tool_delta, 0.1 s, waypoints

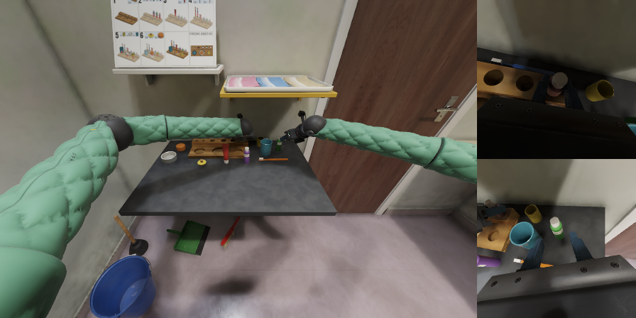R 258 400 762, -26 64 72, 94 0 34, 51. L 24 444 864, 0 63 77, 100 1 0, 29. Base. Head 0 34. Camera 513, 0 57 82, 100 0 0

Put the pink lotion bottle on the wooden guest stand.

R500500501500500500500 L500500500499500499515 B500501500
